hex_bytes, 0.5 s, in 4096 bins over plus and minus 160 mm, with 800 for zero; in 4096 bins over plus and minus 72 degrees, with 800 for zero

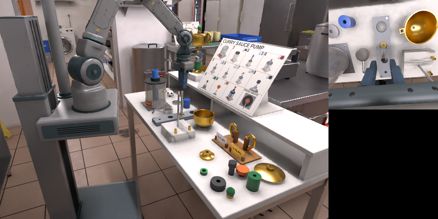R 89 340 1046, 0 100 0, 41 0 -91, 27. Base. Camera 527, 0 41 91, 100 0 0

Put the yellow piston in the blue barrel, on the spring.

8018008F7800800800C1E800800800
